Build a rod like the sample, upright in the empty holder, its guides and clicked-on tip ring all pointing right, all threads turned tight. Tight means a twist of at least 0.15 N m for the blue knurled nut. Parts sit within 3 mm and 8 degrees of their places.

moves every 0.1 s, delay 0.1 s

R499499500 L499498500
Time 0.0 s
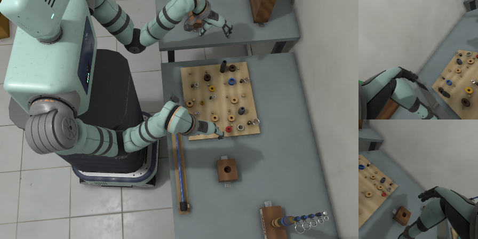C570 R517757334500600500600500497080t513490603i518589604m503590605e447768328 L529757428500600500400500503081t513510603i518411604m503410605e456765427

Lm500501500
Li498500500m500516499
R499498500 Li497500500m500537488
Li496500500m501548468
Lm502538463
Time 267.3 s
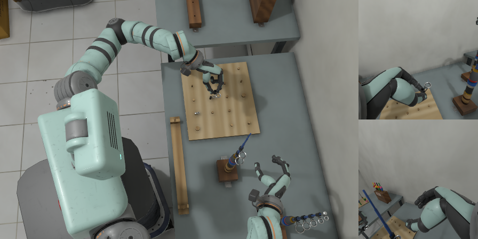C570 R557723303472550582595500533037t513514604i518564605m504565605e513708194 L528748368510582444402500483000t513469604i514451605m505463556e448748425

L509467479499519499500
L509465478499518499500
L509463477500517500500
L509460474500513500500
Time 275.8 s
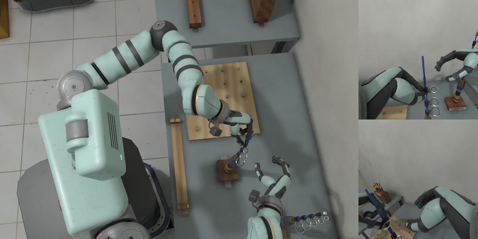C570 R557723303472550582595500533037t513514604i518564605m504565605e513708194 L543724319523581446410497457000t513468604i514453606m505464563e485714398

hold
Lt500506500i499494500
Lt500510500i499491500
hold
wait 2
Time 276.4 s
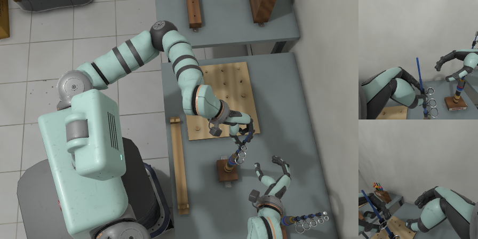C570 R557723303472550582595500533037t513514604i518564605m504565605e513708194 L543724319523581446410497457010t513477604i513445605m505463563e485714398

hold
L496497506t500499500i500501500
L492495516
L487500527
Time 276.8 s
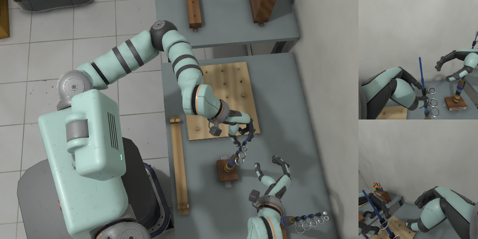C570 R557723303472550582595500533037t513514604i518564605m504565605e513708194 L542724321523581446410497457011t513478604i513444606m505463563e483714401

L484510537500498500500e479515530
L483521540500495500500e476520531
L484529538500491500500e475519528
L485534536501488501500e476518524
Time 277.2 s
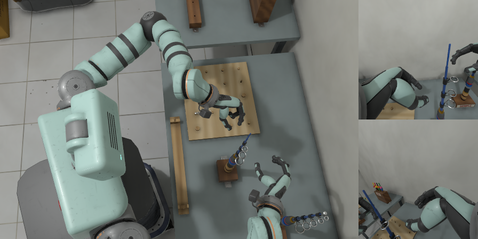C570 R557723303472550582595500533037t513514604i518564605m504565605e513708194 L535730336527580447412498452010t513477604i513445606m505463563e472721414

L485535535501486501500
L485535535501485500500
L484534535501485500500
L484535535501486501500
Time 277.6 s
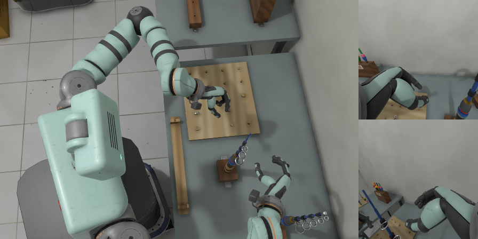C570 R557723303472550582595500533037t513514604i518564605m504565605e513708194 L529746352537581454424498435010t513477604i513445606m505463563e461728423

L485535535501486501500
L485534534501485500500
L485534534501485500500
L486535534501485500500
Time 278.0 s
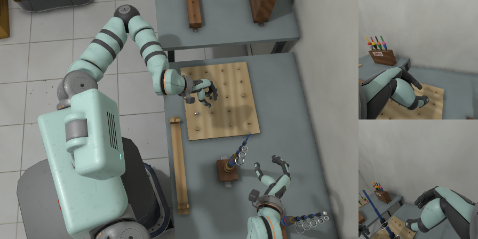C570 R557723303472550582595500533037t513514604i518564605m504565605e513708194 L523762367546581464440498420010t513477604i513445606m505464563e448735428

L486535534501485500500e474523506
L486535534501486500500e473534501
L487536533501485501500e472543498
L491539530501484500500e476550491
